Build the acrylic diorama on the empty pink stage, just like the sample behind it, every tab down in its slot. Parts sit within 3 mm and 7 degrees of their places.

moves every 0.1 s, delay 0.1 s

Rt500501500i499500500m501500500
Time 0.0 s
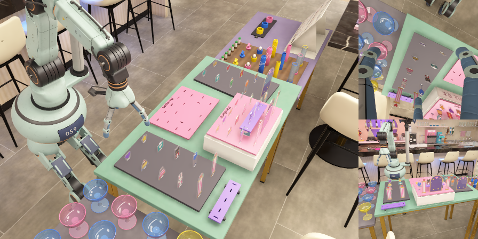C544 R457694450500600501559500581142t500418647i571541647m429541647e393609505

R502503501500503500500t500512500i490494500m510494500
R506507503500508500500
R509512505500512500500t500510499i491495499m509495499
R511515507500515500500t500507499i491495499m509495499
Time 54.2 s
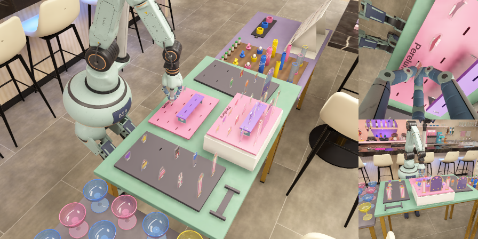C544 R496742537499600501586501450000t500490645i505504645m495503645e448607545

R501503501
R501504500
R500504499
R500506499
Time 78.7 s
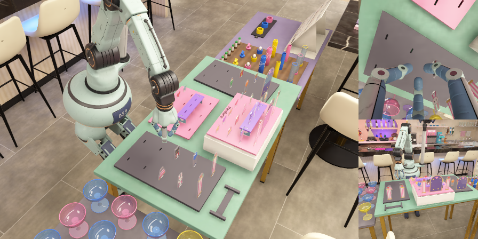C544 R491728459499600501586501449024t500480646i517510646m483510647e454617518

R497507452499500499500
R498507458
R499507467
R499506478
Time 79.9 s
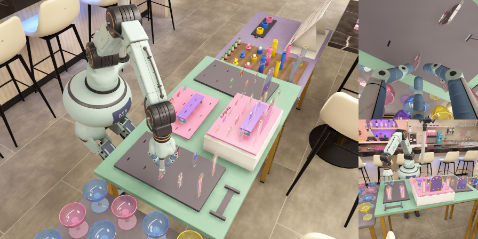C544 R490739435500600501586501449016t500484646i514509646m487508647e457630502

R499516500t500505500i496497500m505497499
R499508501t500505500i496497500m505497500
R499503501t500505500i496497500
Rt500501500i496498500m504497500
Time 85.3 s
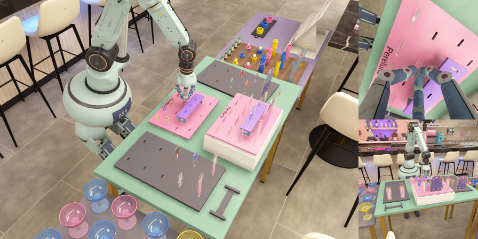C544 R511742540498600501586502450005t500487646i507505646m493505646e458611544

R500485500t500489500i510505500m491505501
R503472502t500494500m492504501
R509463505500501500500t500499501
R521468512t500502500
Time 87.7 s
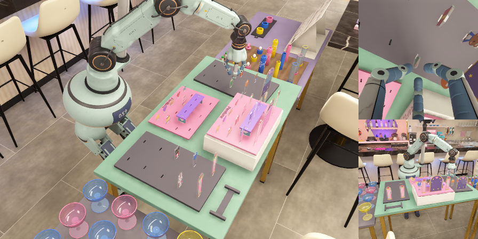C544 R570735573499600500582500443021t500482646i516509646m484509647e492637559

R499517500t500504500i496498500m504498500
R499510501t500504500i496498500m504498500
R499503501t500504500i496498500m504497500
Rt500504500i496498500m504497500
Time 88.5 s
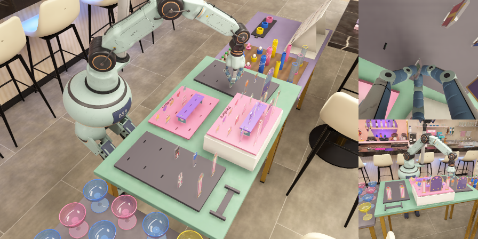C544 R569741573500600500582500443006t500487647i509506647m491506647e493638560

Rt500507497i493496496m508495496
R500499500t500519490i480488484m522487485
R500495500t500528482i470482470m532481471
R499489500t500529479i467480466m533480467
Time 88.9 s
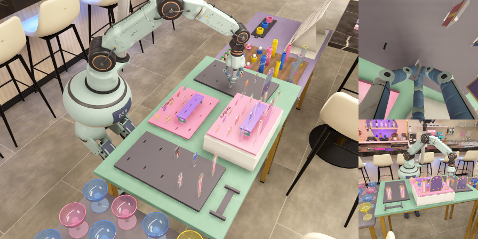C544 R569741573500600500582500443000t500489646i505504646m494504646e493638560

R495485498
R488483496t500528480
R476486491501499500500
R463490487501498500500
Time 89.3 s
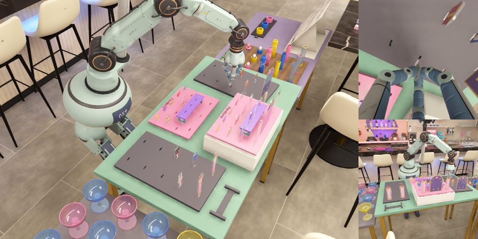C544 R564734571500600500582500443000t500490645i504504645m495504645e487631558

R454495484500498501500
R451498483500498501500
R449499482500498501500
R449500482500497501500
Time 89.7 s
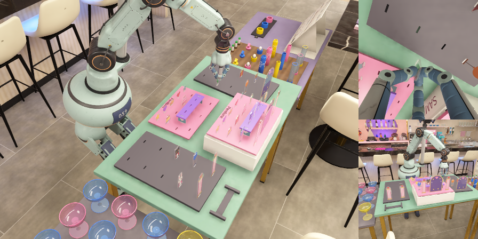C544 R546732565500600501584500446000t500490645i504504645m495504645e473618553

R451502482500497501500
R454504483500498501500
R462507487
R473509491500499501500
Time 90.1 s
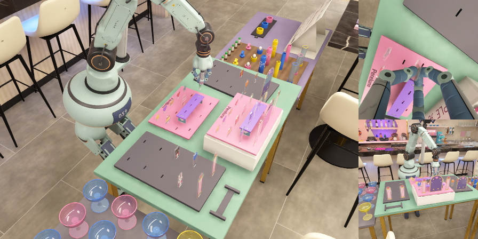C544 R525733557500600501586501449000t500490645i504504645m495504645e460611549

R486510495
R496510498
R500507500
hold
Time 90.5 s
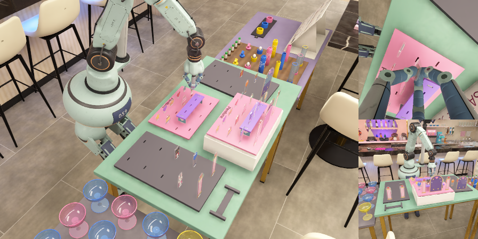C544 R520738555499600501586501449000t500490645i504504645m495504645e460612549

R500500500
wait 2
R500501500
R500503500
R500504500
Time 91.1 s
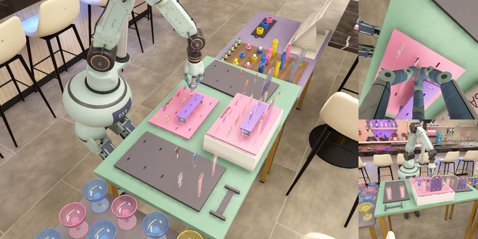C544 R520738555499600501586501449000t500490645i504504645m495504645e461612549

R500505500
R500506500
R500507500
hold
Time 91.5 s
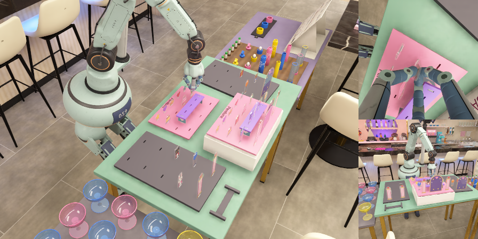C544 R520741555499600501586502449000t500490645i504504645m495504645e463613549

Ri468481468
hold
hold
R500501500t500515491i482489486m518489486
Rt500499500i499500500m501500500
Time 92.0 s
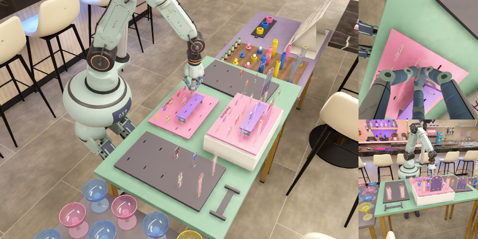C544 R520741555499600501586501449000t500490645i504504645m495504645e463613549

Rt500498500i502501500m498501500
R500500500t500497500i503502500m497502500
R500494500t500492500i509505500m492504500
R500485500t500490500i510505500m491504500
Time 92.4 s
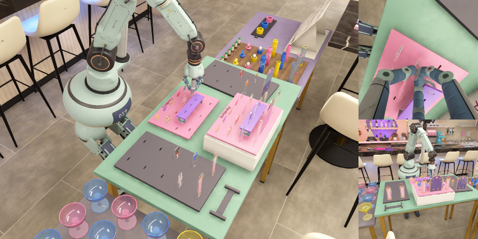C544 R520741555499600501586502449006t500486646i507506646m492506646e462612549

R503471502t500494501i508504501m492503501
R507461505t500499501i505502501
R518463511m498501501
R528473517500501500500
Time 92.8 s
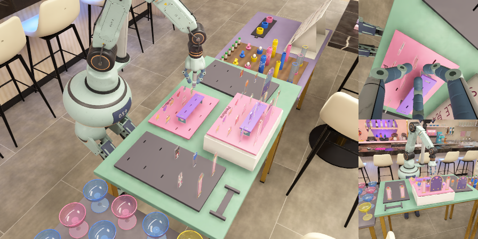C544 R522727557499600501586501449023t500479647i516510646m483509646e456609550

R538488522
R544500526500502500500
R546507527500502500500
R546508527
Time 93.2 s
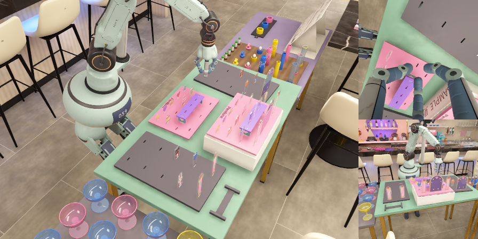C544 R539723567498600500585501447024t500480647i517510647m483510647e469616554

R546509527500502499500
R546509527
R545509527500502499500
R546509527
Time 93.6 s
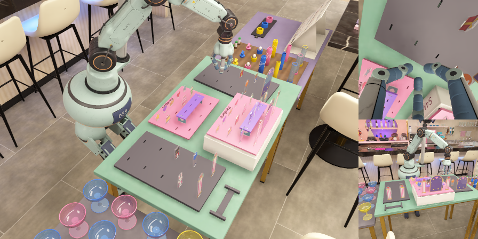C544 R559727579498600500584501445024t500480647i517510647m483510647e485629561

R545509526500501499500
R544510526500501498500
R537509522500502498500
R530508518
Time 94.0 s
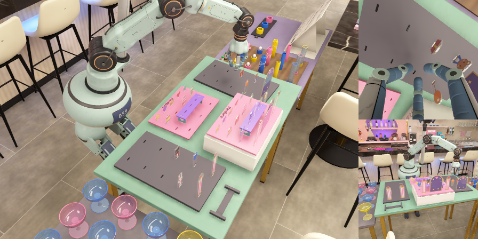C544 R579732592499600500582501443024t500480647i517510647m483510647e498647569

R521507512
R512506507
R505503503
hold
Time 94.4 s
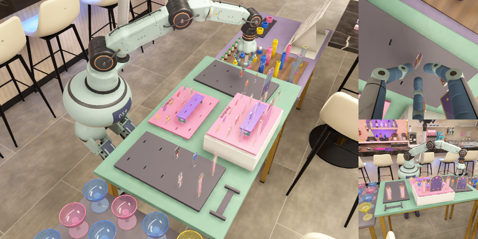C544 R585734596500600500582500443024t500480647i517510647m483510647e503656573

hold
R501510499t500505500i496497500m505498500
R501519500
R500520500t500505500i496497500m505497500
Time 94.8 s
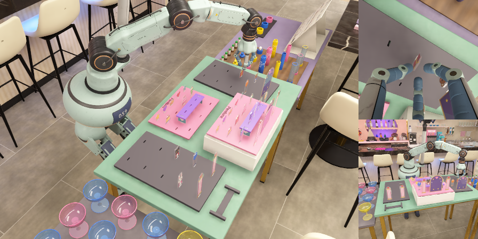C544 R585737596500600500582500443019t500482647i516509647m485509647e503657573

R499514500t500505500i495497500m505497500
R499507500t500505500i495497500m505497500
R499502501t500505500i495497500m505497500
Rt500501500i495497500m505497500
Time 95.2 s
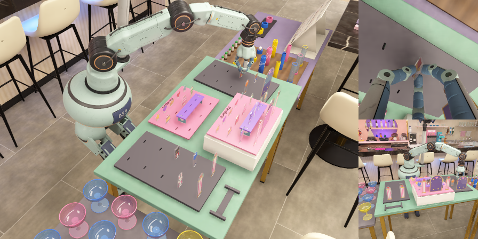C544 R585742596500600500582500443007t500488647i510506647m491506647e504658573

Ri494497499m500499499
Rt500503499i497498499m503498499
Rt500515492i486491489m516490489
Rt500526484i474484477m529483476
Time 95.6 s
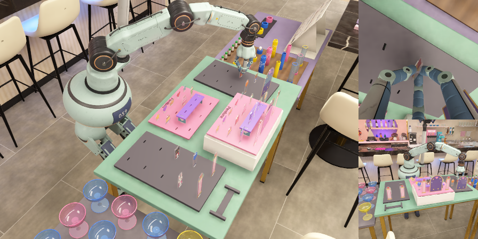C544 R585742596500600500582500443002t500489647i506505647m493505647e504658573

Rt500532477i467479466m535479465
Ri468480468m533479467
R500495500t500530478i467480467m533479466
R500488499t500529479
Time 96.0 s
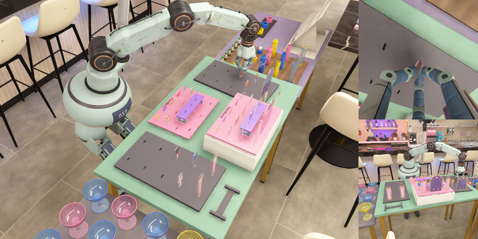C544 R585742596500600500582500443000t500491646i505505646m495505646e504657573

R497481495
R492477488
R482478476
R474482466500499501500
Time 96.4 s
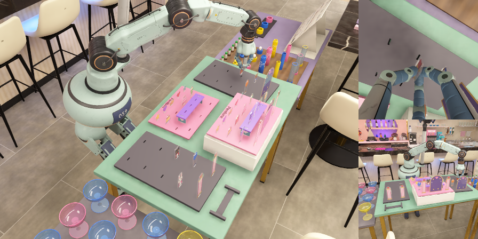C544 R583734592500600500582500443000t500491646i505505646m495505646e499648569

R468488461
R466493460500499501500
R464495460
R463496460500499500500
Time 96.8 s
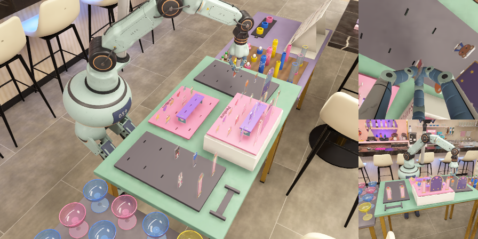C544 R569729575500600500583500444000t500491646i505505646m495505646e488632558

R462497461500498501500
R461498463
R460499465500499501500
R458499465
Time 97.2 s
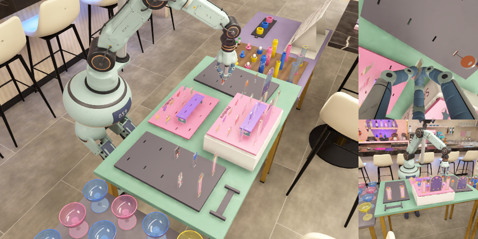C544 R550728556500600501584501446000t500491646i505505646m495505646e475620550

R457498466500499501500
R458498468500498501500
R456498469
R455499470499499501500
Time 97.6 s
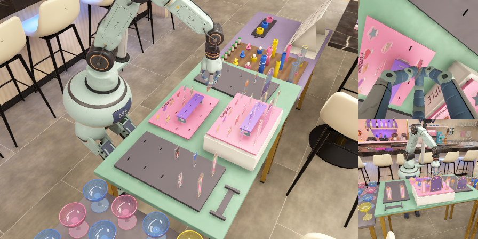C544 R534727543500600501585501447000t500491646i505505646m495505646e461612546

R454499471499499501500
R454501473
R454506475500499501500
R458512478
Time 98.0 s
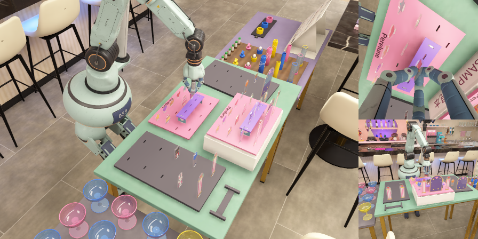C544 R514727530500600501586501448000t500491646i505505646m495505646e448607544

R468520483500499501500
R481525490
R491522496
R497515499
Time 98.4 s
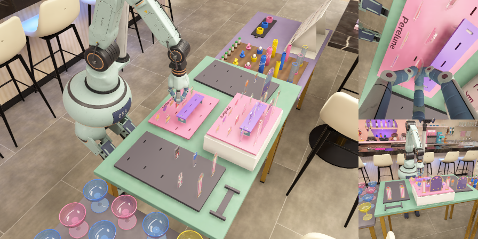C544 R502736524499600502586502449000t500491646i505505646m495505646e449608543

R500507500
hold
R500500500
hold
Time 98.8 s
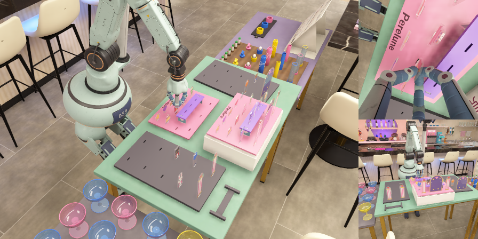C544 R502739524499600501586502449000t500491646i505505646m495505646e451608542

hold
R500501500
R500502501
R500504500
R500505499
R500506500
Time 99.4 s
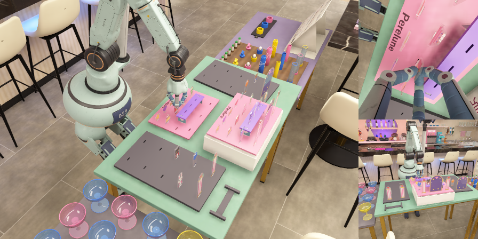C544 R502740524499600501586502449000t500491646i505505646m495505646e452609541

R500507501
R500505500
hold
hold
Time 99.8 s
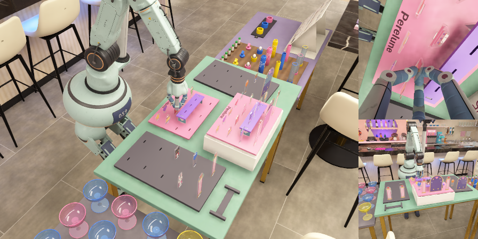C544 R502742524499600501586502449000t500491646i505505646m495505646e453609541

R500501500t500523486i474484477m527483477
Rt500508496i490494494m510494494
R500502500t500499500i501500500m499500500
R500501500t500497500i502501500m498501500
R500494500t500496500i504502500m496502500
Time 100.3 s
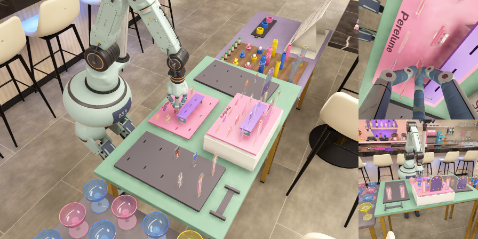C544 R502742524499600501586502449003t500489647i507506646m494506646e453609541

R500486499t500489500i510505500m490505500
R497474494t500489499m490504500
R495467485t500494500
R490473471t500499500i504501500
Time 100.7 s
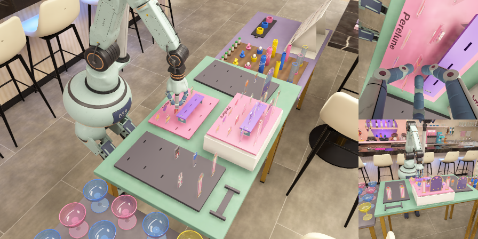C544 R501734522499600501586502449022t500478646i515510646m485510646e445606543

R486484458t500502500
R484494451499500500500t500501500m499500500
R482499449
R482501448
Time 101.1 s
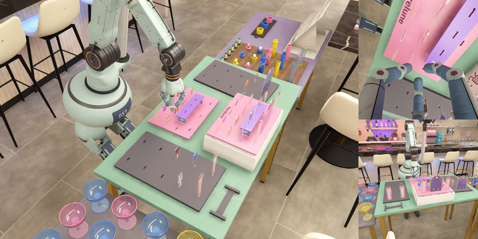C544 R495728504500600501586501449025t500479646i518510646m483510646e444606541

R482502448
R482502449
R483502449
R483502448
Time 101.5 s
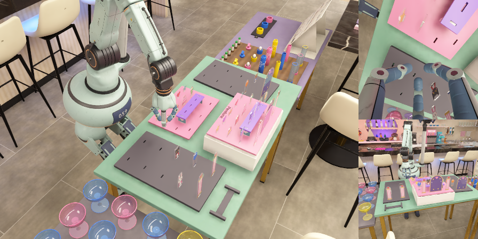C544 R488728481500600501586501449025t500479646i518510646m482510646e447610532

R483503450499501500500
R485504457
R488504465
R492504476
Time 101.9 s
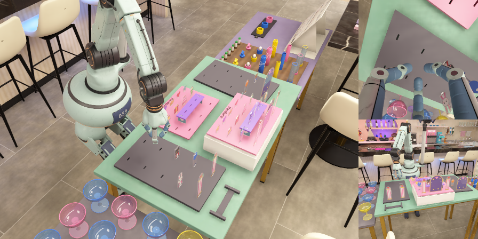C544 R481729461500600501586501449025t500479646i518510646m482510646e449614521

R495504486
R498503494
hold
R500500500499500500500
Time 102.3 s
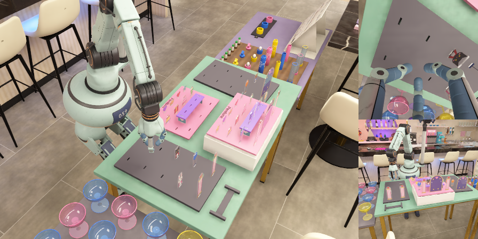C544 R479731455500600501586500449025t500479646i518510646m482510646e450615518

hold
hold
B501500500
B508505500
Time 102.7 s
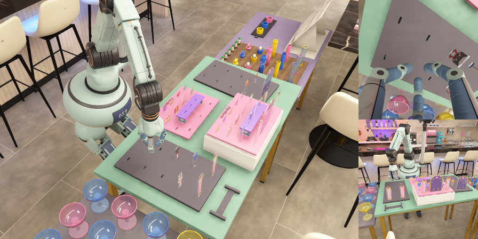C544 R479731455500600500586500449025t500479646i518510646m482510646e450615519

B519513500
B530521499
B536526499
B537526499
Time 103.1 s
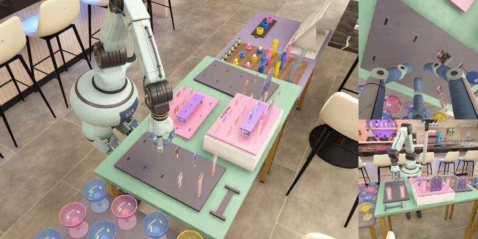C544 R493731457500600500586500448025t500479646i518510646m482510646e463615520

B530522499
B520514500
hold
hold
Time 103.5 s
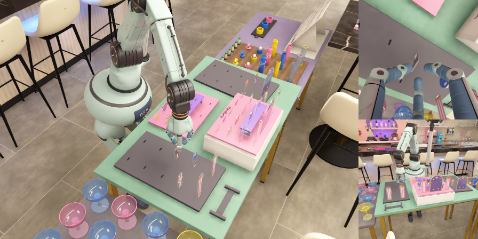C544 R505731458500600500586500448025t500479646i518510646m482510646e475615521

hold
hold
hold
hold
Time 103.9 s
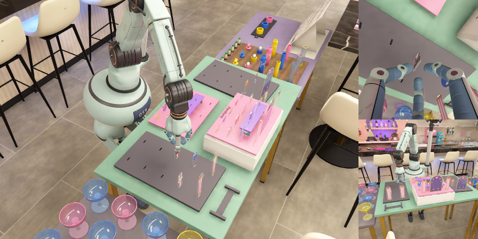C544 R504731458500600500586500448025t500479646i518510646m482510646e474615521

hold
R500509501t500504500i497498500m504498500
R501518501
R501519500t500504500i497498500m504498500
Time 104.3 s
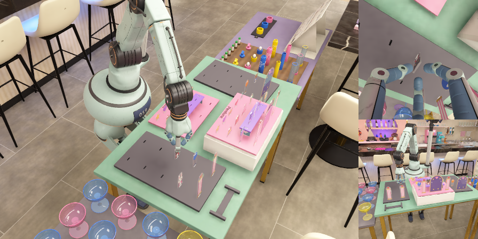C544 R504735458500600500586500448020t500482646i516509646m485509646e475616519

R500514500t500504500i497498500m504498500
R499508501t500504500i497498500m504498500
Rt500504500i497498500m504498500
Rt500504500i496498500m504497500
